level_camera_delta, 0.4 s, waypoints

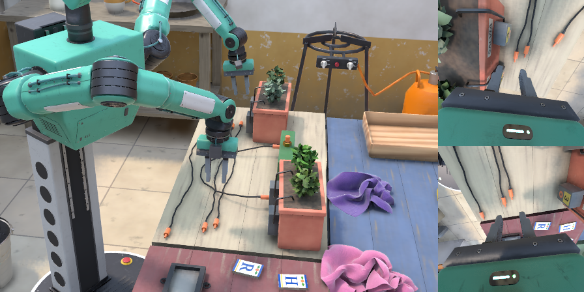R -1 902 1399, -3 99 -13, 99 1 -15, 34. L 93 915 2027, 14 99 -2, -98 14 16, 34. Base. Camera 1066, 0 50 87, 100 -1 0

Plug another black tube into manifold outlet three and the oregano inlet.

R502616501500500500501 L504601500500500500500 B500500500
